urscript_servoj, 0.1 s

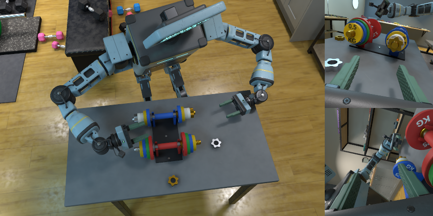R joints 99 76 -78 100 -3 67 -35, 464 -262 1012, -1 100 0, 44 0 -90, 66. L joints 76 64 -68 100 -12 56 -112, 460 186 885, 1 -100 -2, -100 -1 -7, 66. Torso joints 361. Base. Camera 993 -348 2151, -46 16 -87, 37 93 -2
servoj([1.7327, 1.3253, -1.3670, 1.7518, -0.0587, 1.1607, -0.6048]) # right
rq_move(102) # right
servoj([1.3187, 1.1213, -1.1850, 1.7432, -0.2117, 0.9724, -1.9500]) # left
rq_move(102) # left
set_torso([0.361])
set_base([0.000, 0.000, 0.0000])

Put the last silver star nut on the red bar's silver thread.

servoj([1.7313, 1.3311, -1.3667, 1.7565, -0.0564, 1.1608, -0.6079]) # right
servoj([1.3184, 1.1234, -1.1849, 1.7502, -0.2122, 0.9683, -1.9500]) # left
set_base([0.023, 0.006, 0.0816])
